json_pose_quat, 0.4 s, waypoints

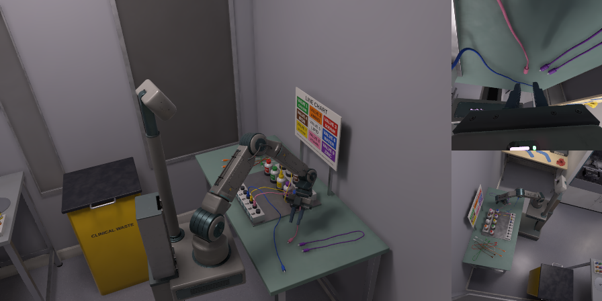R 478 102 88, -47 -45 -76, 68 -73 1, 25. Base. Camera -50 -1080 1295, 16 83 -53, 97 -24 -9
{"arm": {"position": [0.478, 0.102, 0.088], "rotation": [0.134, 0.873, 0.343, -0.320], "gripper": 0.025}, "base": [0.000, 0.000, 0.000]}

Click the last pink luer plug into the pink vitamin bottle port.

{"arm": {"position": [0.479, 0.101, 0.063], "rotation": [0.138, 0.862, 0.333, -0.357]}}
